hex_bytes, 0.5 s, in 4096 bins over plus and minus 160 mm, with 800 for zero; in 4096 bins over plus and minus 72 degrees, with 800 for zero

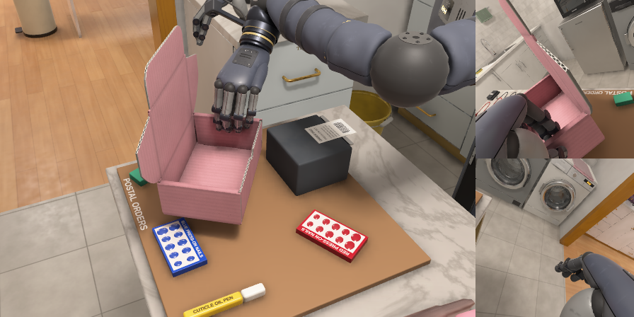R -34 427 953, 0 100 0, -100 0 -5, 96, tips 15 -12 123, 21 106 124, 4 106 125, -13 107 122, -28 104 102. L -31 456 666, -17 97 -17, 35 22 91, 5, tips 15 -36 124, 21 -57 126, 4 -55 125, -13 -52 122, -27 -53 109. Base. Camera 574, -1 63 78, 100 2 0

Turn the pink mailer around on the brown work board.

8008008008008008000008008008008008008008008008008008008008008008008A682889083A7855D5FFF800800800800800800800800800800800800800800800800800800
